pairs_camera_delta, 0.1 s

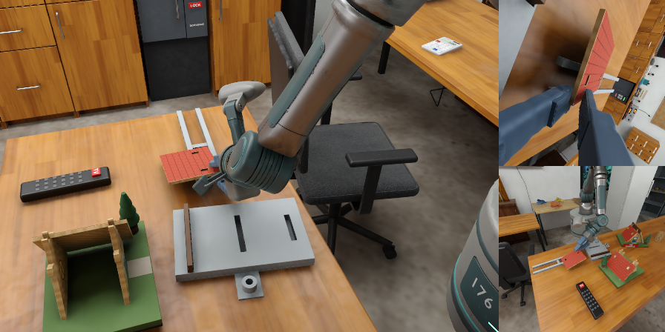R -60 -1 886, -31 2 95, -23 -97 -6, 12. Base. Camera 608, 0 -78 -63

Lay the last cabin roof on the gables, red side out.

position x=+1 y=-17 z=-13 rotation rx=+5.5 ry=-1.2 rz=+1.5 grip=-12 | base forward=+0 left=+0 turn_left=+0.0
